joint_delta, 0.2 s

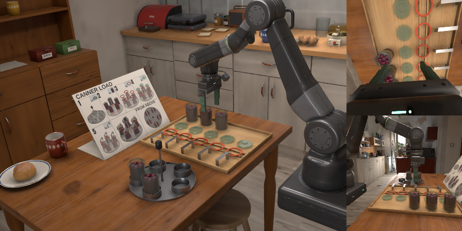R joints 5 41 74 1 65 -5, 604 -110 909, 0 1 -100, 0 100 1, 86. Torso joints 392. Base. Camera -292 1112 1536, 62 -68 -40, -76 -65 -8

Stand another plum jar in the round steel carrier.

R556517479496504446500 B500500500
